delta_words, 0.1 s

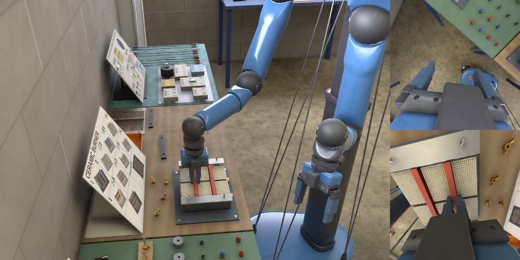R -20 941 1083, 1 100 0, -100 1 -8, 12. L 307 791 779, -15 96 -26, -54 14 83, 94. Base. Camera 1841, -1 56 83, 100 2 0

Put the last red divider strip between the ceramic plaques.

R right 0 open 15 L right 0 B500500500
